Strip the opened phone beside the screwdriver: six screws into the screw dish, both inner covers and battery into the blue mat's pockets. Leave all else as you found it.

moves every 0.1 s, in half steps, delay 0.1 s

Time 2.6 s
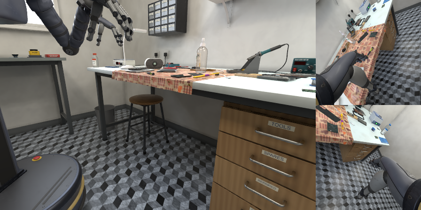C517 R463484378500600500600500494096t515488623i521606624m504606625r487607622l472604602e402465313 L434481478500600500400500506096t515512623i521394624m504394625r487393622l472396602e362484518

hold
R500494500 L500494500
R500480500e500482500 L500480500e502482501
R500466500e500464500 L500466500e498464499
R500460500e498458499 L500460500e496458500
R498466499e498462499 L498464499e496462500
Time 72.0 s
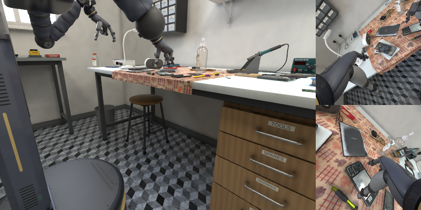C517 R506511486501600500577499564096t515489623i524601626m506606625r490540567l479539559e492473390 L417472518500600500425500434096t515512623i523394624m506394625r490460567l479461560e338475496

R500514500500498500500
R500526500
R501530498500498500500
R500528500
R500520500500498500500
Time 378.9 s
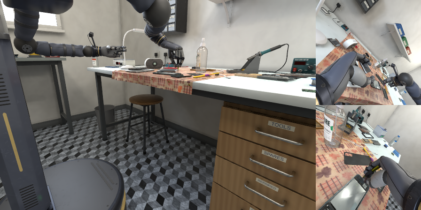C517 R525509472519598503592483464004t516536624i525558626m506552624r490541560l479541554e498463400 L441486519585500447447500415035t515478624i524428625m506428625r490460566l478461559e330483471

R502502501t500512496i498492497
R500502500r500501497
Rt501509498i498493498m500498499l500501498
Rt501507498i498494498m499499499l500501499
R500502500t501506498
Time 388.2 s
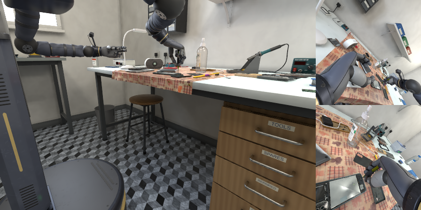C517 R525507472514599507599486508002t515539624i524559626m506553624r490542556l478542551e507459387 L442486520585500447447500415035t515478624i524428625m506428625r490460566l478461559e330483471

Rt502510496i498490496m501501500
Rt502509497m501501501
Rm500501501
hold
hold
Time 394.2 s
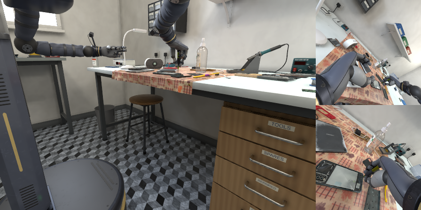C517 R525508471508599514580485559002t515539624i524558625m506553624r490542556l478542551e513453370 L442486520585500447447500415035t515478624i524428625m506428625r490460566l478461559e330483471

Rt502513496i497486495m500499500
Rm500499499
Rt502512496i497488495m500499500
Rt502509497i497490496m500501500
Rt502507498i498491497
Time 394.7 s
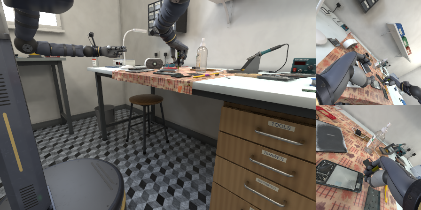C517 R525508471508599514579485559001t515539624i524558626m506553624r490542556l478542551e513453370 L442486520585500447447500415035t515478624i524428625m506428625r490460566l478461559e330483471

Rt502506498i498492497
hold
hold
R501510498499490502500t502508497i497489496
R502510497497480501500t502509497i497488496m500499500
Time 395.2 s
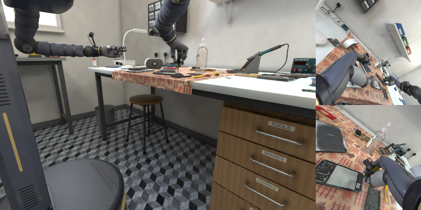C517 R525508471508599514579485559002t515539624i524559626m506554624r490542556l478542551e513453370 L442486520585500447447500415035t515478624i524428625m506428625r490460566l478461559e330483471

R502510497498476499500t502510496i497488495
R502510497500474500500t502512496i497487495m500499500
R502510497499474502500
R502510497499478502500e511482490
R502510497499486502500
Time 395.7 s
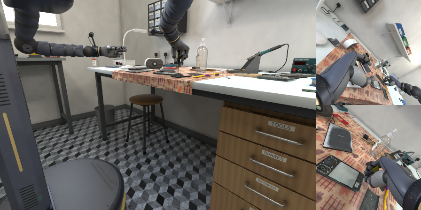C517 R525508471505599515565485575002t515539624i523558626m506553624r490542556l478542551e515449366 L442486520585500447447500415035t515478624i524428625m506428625r490460566l478461559e330483471

hold
hold
Rt503511496i498488495
hold
Rt502510497i498489496m501500501
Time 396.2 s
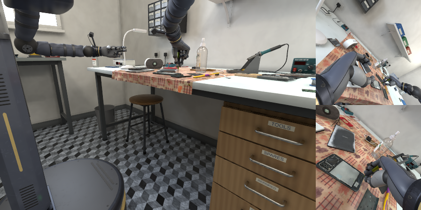C517 R526508471504599516560485579002t515539624i524558625m506553624r490542556l478542551e516447365 L442486520585500447447500415035t515478624i524428625m506428625r490460566l478461559e330483471

Ri497488495
Rt502511496i497487495
Rt502510497i498489496m500501500
Rt502509497i498490496
Rt502508497
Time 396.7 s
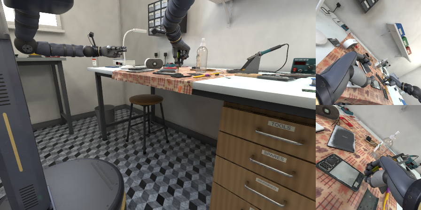C517 R526508471504599516560485579002t515539624i524558625m506553624r490542556l478542551e516447365 L442486520585500447447500415035t515478624i524428625m506428625r490460566l478461559e330483471

Rt502508498i498491497
Rt502509497i498489496
Rt502512496i497487495m500499500
R499510497497492501500t502511496i497487495
R501510498497480501500i497489496
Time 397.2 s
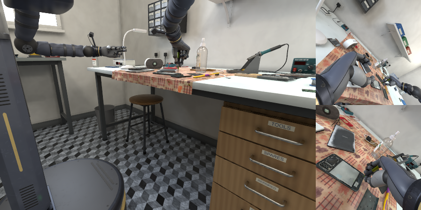C517 R526508471504599516559485579002t515539624i524558625m506553624r490542556l478542551e516447365 L442486520585500447447500415035t515478624i524428625m506428625r490460566l478461559e330483471

R502510497498476499500t502509497i498489496
R502510497500476500500m501500500
R502510497499476502500m501501500
R502510497497476501500
R501510498497484501500t502508497
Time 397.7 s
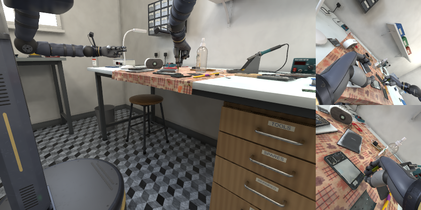C517 R526508471501599516540485590002t515539624i524559626m506554624r490542556l478542551e518443364 L442486520585500447447500415035t515478624i524428625m506428625r490460566l478461559e330483471

Rt502509497
Ri497488495
Rt502511496i497486495m500499500
Rt502512496
hold
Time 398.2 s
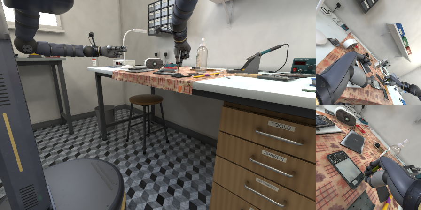C517 R526508471500599516536486592002t515539624i524558625m506554624r490542556l478542551e519441364 L442486520585500447447500415035t515478624i524428625m506428625r490460566l478461559e330483471

Ri497488495
Rt503511496
Rt503510497i497489496m500500501
Rt502509497i498489496
Rm500501500
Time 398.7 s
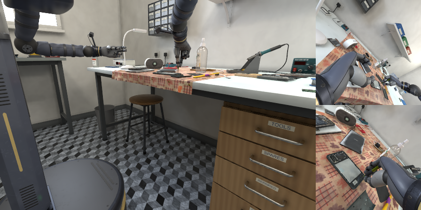C517 R526508471500599516536486592002t515539624i524559626m506553625r490542556l478542551e519441364 L442486520585500447447500415035t515478624i524428625m506428625r490460566l478461559e330483471

Ri498490496
Rt502508498
hold
Rt503510496i497487495m500499500
R499510497499494502500t503511496
R501512498499484502500t503510496i497489496
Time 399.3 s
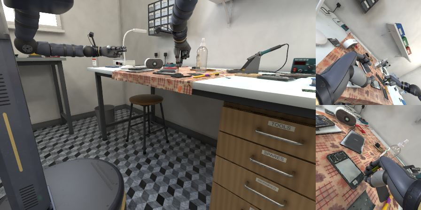C517 R526508471499599516535486592002t515539624i524558625m506554624r490542556l478542551e519441364 L442486520585500447447500415035t515478624i524428625m506428625r490460566l478461559e330483471

R502512497498476499500t503511497i497487495
R502510497498474499500t503512496
R502510497497476501500i498486495e511462516
R501512498497476501500i498487495
R501510498499482502500t502511496i498488495
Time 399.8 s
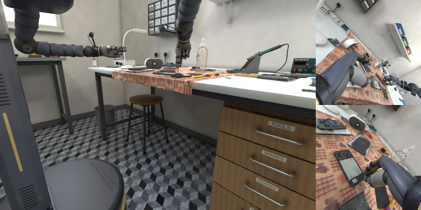C517 R526508471497599515515486598002t515539624i524558626m506553624r490542556l478542551e521433367 L442486520585500447447500415035t515478624i524428625m506428625r490460566l478461559e330483471

Rt502510497i497489496
Rt502509497i497490496m501500500
R499510497t502508497
hold
Rm500501500
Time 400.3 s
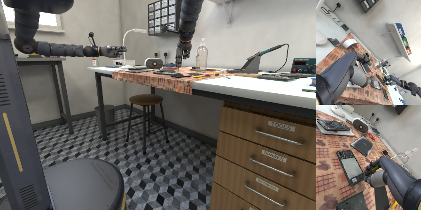C517 R526508471495599515509485598002t515539624i524559625m506554624r490542556l478542551e522431368 L442486520585500447447500415035t515478624i524428625m506428625r490460566l478461559e330483471

Rt502510497i497488495m499500500
Rt503511496i497487495m500499500
Rt503513496i497486495m500498500
Rt503514495i497485494m500498499
hold
Rt503512496i498487495m500499500
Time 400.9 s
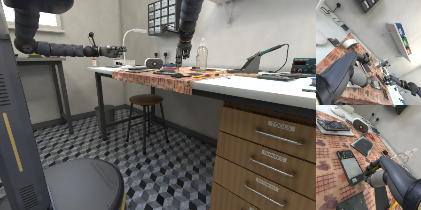C517 R526508471495599515509485598002t515539624i524558626m506553624r490542556l478542551e522431368 L442486520585500447447500415035t515478624i524428625m506428625r490460566l478461559e330483471

Rt503511496i498488495m501500500
Rt502510497i498488496
Rt502509497i498489496
R499510497498494499500m500501500
R501510498498484499500i497490496
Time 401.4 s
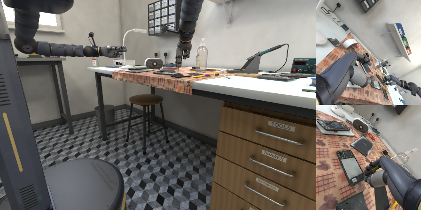C517 R526508471495599515509485598002t515539624i524558626m506554624r490542556l478542551e522431368 L442486520585500447447500415035t515478624i524428625m506428625r490460566l478461559e330483471

R501510498497478501500t502508497
R501510498497476501500
R501510498497474501500t502510497i497487495m500499500
R501510498500474500500t503513496i497485495m500498500
R501510498500480500500t503515495i497484494m500497499
